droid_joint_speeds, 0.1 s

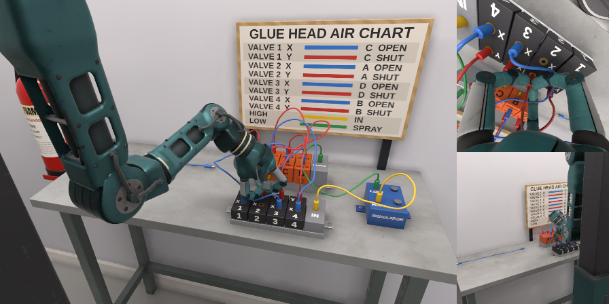R joints 11 -3 101 -44 -73 -95, 428 -148 60, 29 -11 -95, -5 99 -13, 7, tips 0 -14 136, 6 4 132, -12 7 137. Torso joints 826. Base. Camera -189 -326 534, 80 35 -48, 37 -93 -5

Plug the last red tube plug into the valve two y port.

[0.00, 0.00, 0.00, 0.00, 0.00, 0.00, 0.89, 0.000, -0.030, 0.010, 0.030, 0.020, 0.010, -0.030, 0.020, 0.010, 0.000, 0.000, 0.000, 0.00]
